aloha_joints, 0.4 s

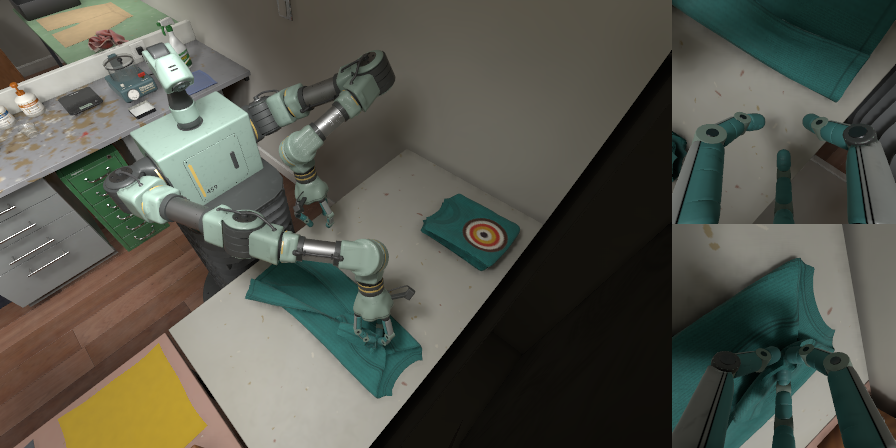R joints 93 -16 -113 27 -120 89 -98, 706 18 42, 38 -23 -90, 38 -85 37, 8, tips 0 -13 144, 10 5 143, -10 5 144. L joints 122 35 -113 143 -116 84 -39, 361 145 101, 25 0 -97, -48 -87 -12, 50, tips 0 33 147, 29 -16 147, -28 -17 147. Torso joints 248. Base. Camera 896 -237 901, -48 39 -78, 69 72 -6
[2.129, 0.617, -1.973, 2.497, -2.024, 1.472, -0.681, 0.35, 0.000, 0.033, 0.147, 0.029, -0.016, 0.147, -0.028, -0.017, 0.147, 1.631, -0.277, -1.965, 0.472, -2.087, 1.560, -1.702, 0.06, 0.000, -0.013, 0.144, 0.010, 0.005, 0.143, -0.010, 0.005, 0.144, 0.248, 0.000, 0.000, 0.000]

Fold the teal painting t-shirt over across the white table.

[2.129, 0.616, -1.973, 2.496, -2.024, 1.472, -0.681, 0.35, 0.000, 0.033, 0.147, 0.028, -0.016, 0.147, -0.029, -0.017, 0.147, 1.598, -0.360, -1.963, 0.277, -2.072, 1.563, -1.812, 0.24, 0.000, -0.025, 0.147, 0.022, 0.013, 0.147, -0.021, 0.013, 0.146, 0.248, 0.000, 0.000, 0.000]
